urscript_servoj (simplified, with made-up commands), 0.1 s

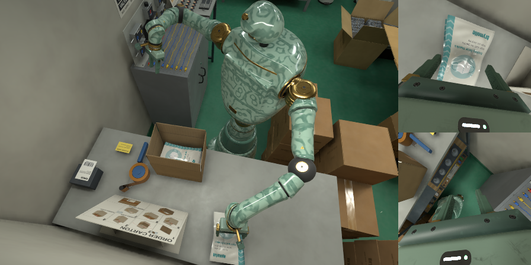R joints 61 86 -41 124 -129 114 -1, 378 -403 355, 26 0 -96, 0 -100 0, 50. L joints 83 48 -104 61 -121 70 48, 573 463 125, 20 21 -96, 73 -68 1, 104. Torso joints 449. Base. Camera 696 420 1148, -29 -39 -87, -79 62 -2
right: servoj([1.0661, 1.4924, -0.7213, 2.1590, -2.2598, 1.9907, -0.0158])
right: rq_move(139)
left: servoj([1.4442, 0.8311, -1.8229, 1.0624, -2.1155, 1.2286, 0.8439])
left: rq_move(13)
set_torso([0.449])
set_base([0.000, 0.000, 0.0000])

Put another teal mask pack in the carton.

right: servoj([1.0644, 1.4945, -0.7218, 2.1572, -2.2576, 1.9869, -0.0167])
left: servoj([1.4213, 0.8381, -1.8147, 1.0491, -2.1264, 1.1824, 0.8626])
set_base([0.000, 0.000, -0.0001])
